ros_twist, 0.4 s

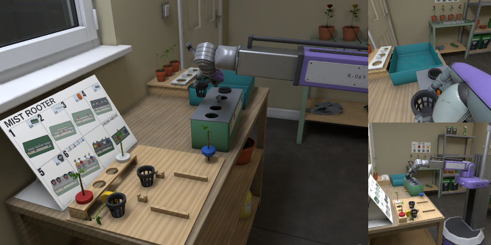R 745 -87 208, 57 -27 -78, -46 -89 -3, 24, tips 15 15 122, 15 75 123, 7 32 70, -8 29 64, -17 31 57. Camera 338 1007 616, 37 -82 -44, -92 -39 -5

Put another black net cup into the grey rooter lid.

twist: {linear: {x: -0.105, y: -0.142, z: -0.010}, angular: {x: -0.01, y: 0.01, z: -0.52}}
gripper: {position: 0.009}
thumb: {thumb_x: 0.000, thumb_y: 0.000, thumb_z: 0.000}
index: {index_x: 0.000, index_y: 0.000, index_z: 0.000}
middle: {middle_x: 0.000, middle_y: 0.000, middle_z: 0.000}
ring: {ring_x: 0.000, ring_y: 0.000, ring_z: 0.000}
little: {little_x: 0.000, little_y: 0.000, little_z: 0.000}
